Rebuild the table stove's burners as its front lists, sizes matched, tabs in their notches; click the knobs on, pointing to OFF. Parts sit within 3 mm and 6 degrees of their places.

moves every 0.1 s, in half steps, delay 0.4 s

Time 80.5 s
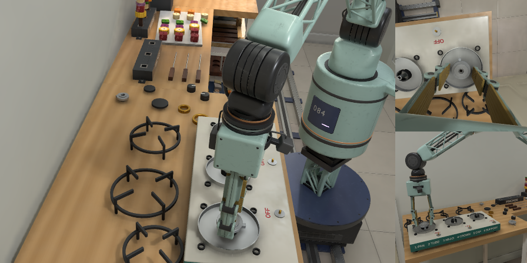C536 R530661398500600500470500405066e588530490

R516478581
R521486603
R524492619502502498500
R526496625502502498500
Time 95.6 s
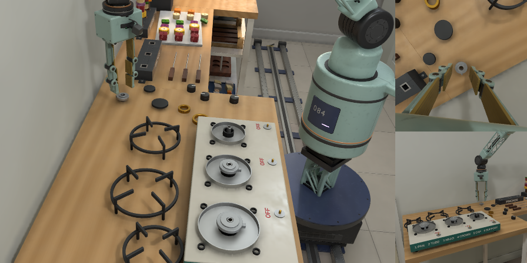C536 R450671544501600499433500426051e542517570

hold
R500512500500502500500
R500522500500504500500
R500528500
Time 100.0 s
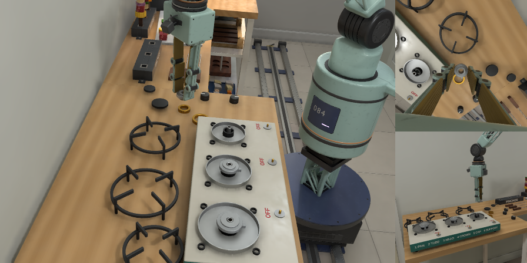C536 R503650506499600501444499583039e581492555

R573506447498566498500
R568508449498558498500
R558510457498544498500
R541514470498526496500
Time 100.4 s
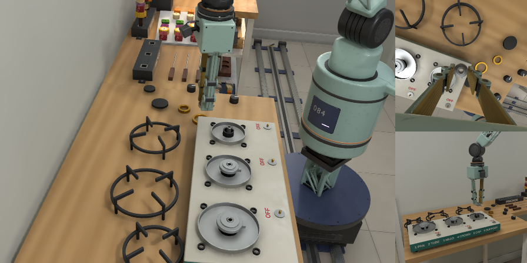C536 R519650495499600501490499600039e589489550

R523518483498512498500
R506516494
R500508500498500498500
hold
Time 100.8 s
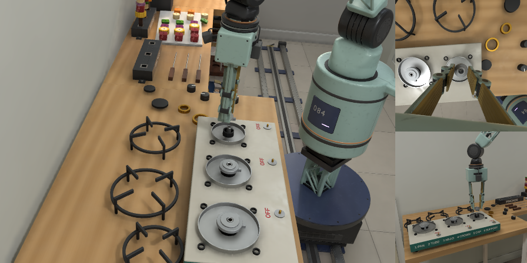C536 R532652485499600501528499596039e596488544

R500500500
hold
hold
R500502500500502500500
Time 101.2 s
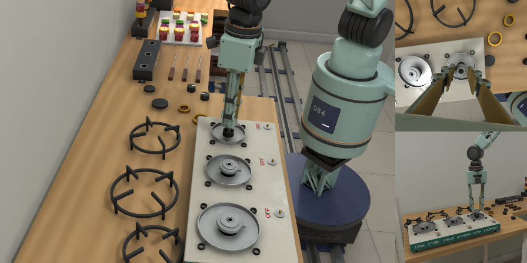C536 R534655484500600500531500595039e596489542

R498506502
R498510502
R500512500
R500512500
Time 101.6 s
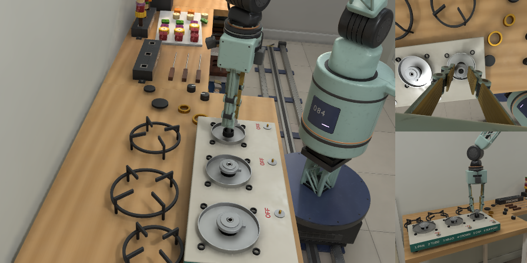C536 R534655484500600500531500595039e596489542

R500510500
R500510500
R500510500
R500510500
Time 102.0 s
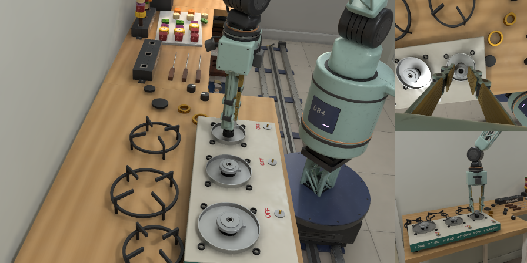C536 R534657484500600500532500595039e595490542

R500510500
R500510500
R500508500
R500504500
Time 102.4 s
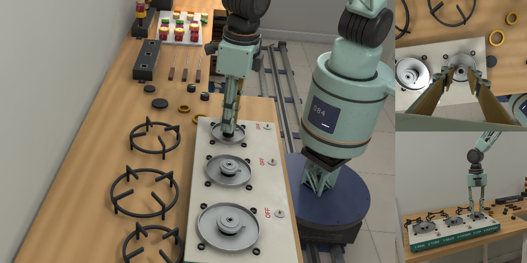C536 R534659484500600500532500595039e594490541

hold
hold
R500502498500500500512
hold
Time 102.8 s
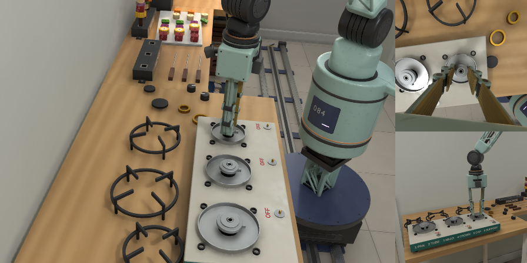C536 R534661484500600500532500595039e593491540

R500502500
hold
hold
hold
R500484500
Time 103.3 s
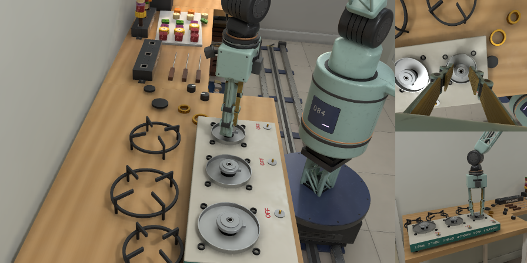C536 R534661484500600500532500595051e593491540

R498470502500498500515
R491462518500486500500
R482468537500470500500
R473478557500452500500
R467488568500438500500
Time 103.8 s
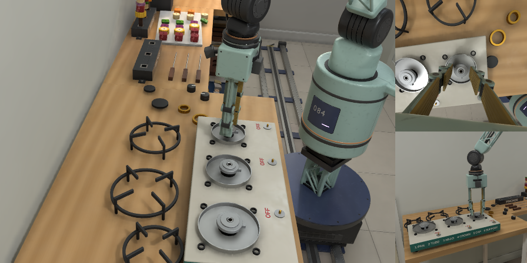C536 R534661484500600500532500595051e593491540

R462496574500432500500
R462500576502432500500
R462508574502432500500
R465518570502432502500
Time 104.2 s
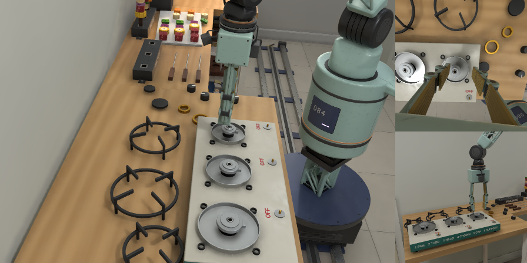C536 R530654491500600500511500599066e595487547

R469534565504432502500
R473552555504430502500
R480562539504436502500
R489560523502446502500
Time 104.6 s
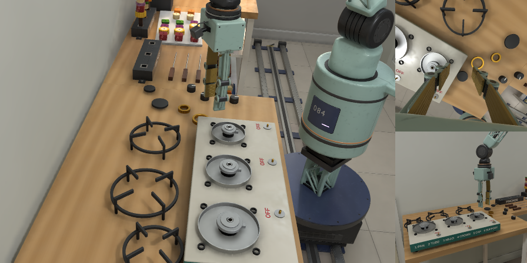C536 R522654507501600499462502592066e591486555

R496548510502462502500
R498534504502480502500
R500518502
R500508500
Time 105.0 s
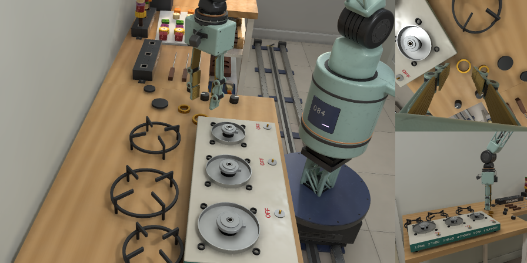C536 R516664518501600499422501563066e583490558

hold
hold
hold
R500512500500498500500
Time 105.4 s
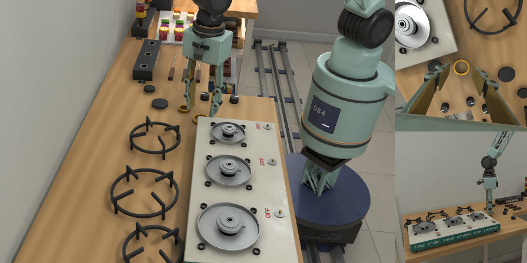C536 R516671520500600500412500547066e578493556

R502526500
R500534500500500500500
R500532500
R500524500
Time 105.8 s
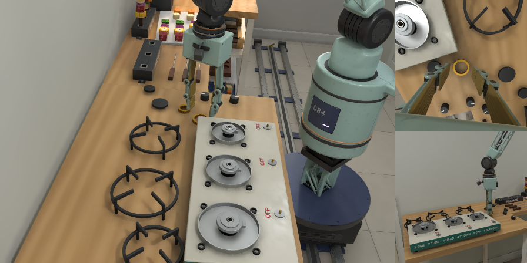C536 R516672520500600500412500547066e578493555

R500516500
hold
hold
hold
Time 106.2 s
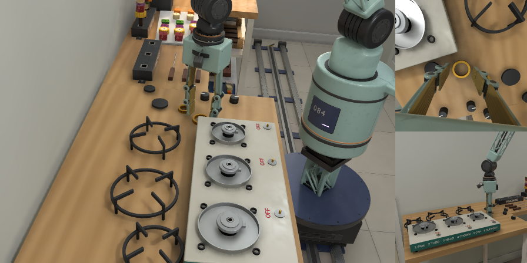C536 R516678520500600500412500547066e574496553

R500500500500500500483
hold
hold
hold
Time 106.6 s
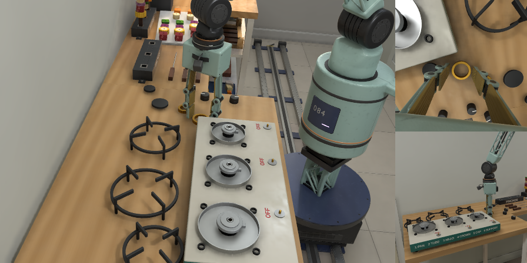C536 R516680520500600500412500547066e573497553

hold
R500500500500500500492
hold
hold
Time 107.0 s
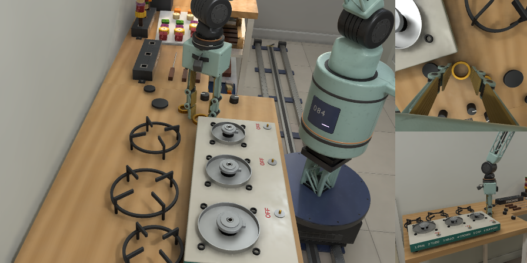C536 R516680520500600500412500547054e573497553

R500484500
R500466498
R502440492
R501426482
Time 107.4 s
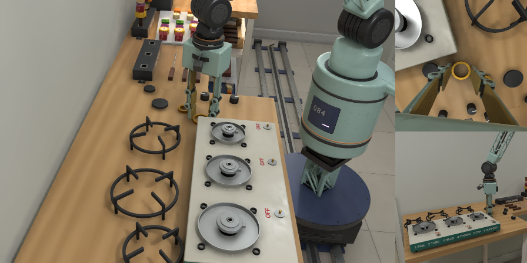C536 R516680520500600500412500547054e573497553

R504414458
R507414430
R511430402
R514454385
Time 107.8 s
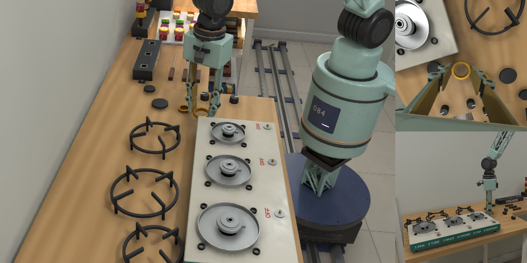C536 R516671519500600500412500547054e577494555

R514478373
R514492371
R514500369
R514502369
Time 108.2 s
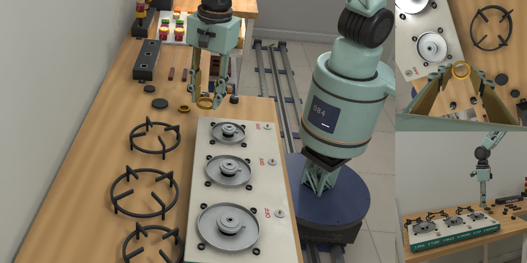C536 R518654503499600501412499547054e588488553

R514502369
R514504369
R514502369
R514504371
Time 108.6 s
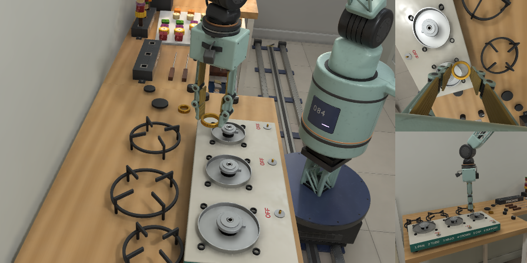C536 R521652476500600502412499547054e589493539

R514502371
R514504369
R514504371
R514508373
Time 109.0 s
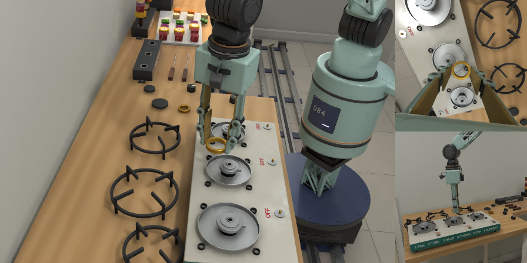C536 R524652449500600502412499547054e589502524

R514508385
R511510398
R508514418
R507518436
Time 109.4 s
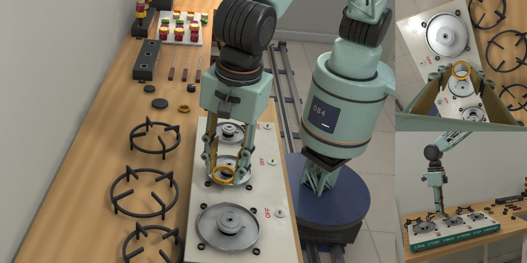C536 R527652422500600502412499547054e589513508

R504520462
R503520482
R500512496
hold
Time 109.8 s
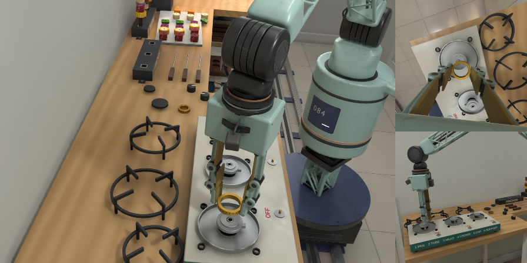C536 R529654402500600502412499547054e588526494

R500500500
hold
hold
hold
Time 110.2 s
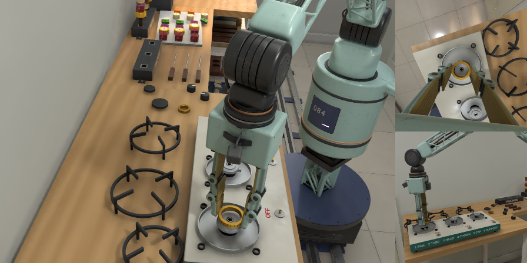C536 R530657398500600500412500547054e588529491

R498500500
R498504500
R498506500
R500506500
R500506500
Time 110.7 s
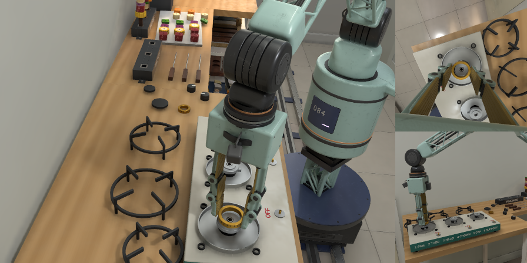C536 R530657398500600500412500547054e588529491

R500508500
R500508500
hold
R500500500
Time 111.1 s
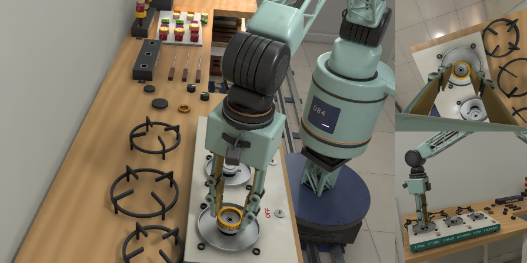C536 R529658398500600500412500547054e588530491

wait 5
R500500500500500500512
hold
hold
hold
hold
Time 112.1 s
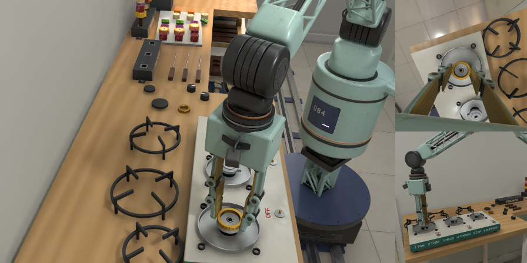C536 R529659398500600500412500547054e588530491

hold
R500484500
R500468504500500500485
R497462526
R489472554
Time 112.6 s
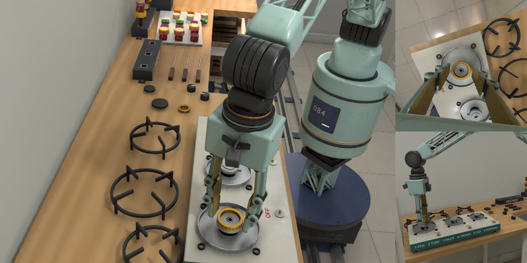C536 R529659398500600500412500547066e588530491

R482482583
R479488603
R476492617
R474494625
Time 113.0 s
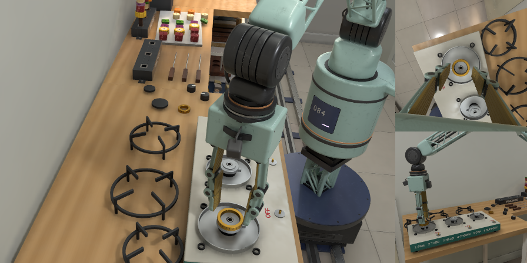C536 R529654400500600500412500547060e589527493

R474498629
R474498629
R474498627
R472500627
